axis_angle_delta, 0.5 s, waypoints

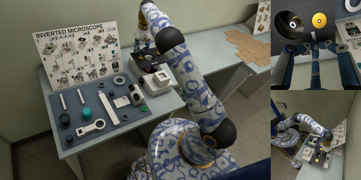R 658 -32 147, 0 1 -100, 66 75 0, 8, tips 0 -12 145, 12 7 144, -10 4 146. Base. Camera 11 409 754, 50 -37 -78, -44 -89 14

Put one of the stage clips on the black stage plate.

position: -0.1 0.0 0.0; rotation: 0.00 0.12 -0.99 0.4; gripper: 1.7; thumb: 0.0 -0.6 0.0; index: 0.5 0.3 0.0; middle: -0.6 0.3 0.0
base: 0.0 0.1 0.0
